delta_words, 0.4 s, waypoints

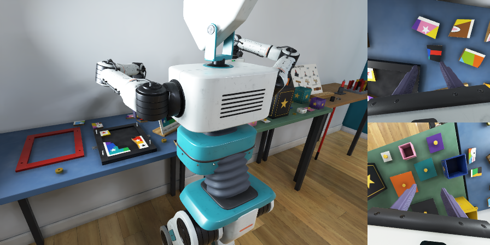R 287 294 1201, 0 100 0, -100 0 -5, 74. L -237 442 1069, 1 100 -1, 72 0 69, 67. Base. Camera 1323, 1 42 91, 100 -3 0

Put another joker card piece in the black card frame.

R right 0 tipaway 0 L down 20 away 33 tipaway 1 cw 7 B500500500
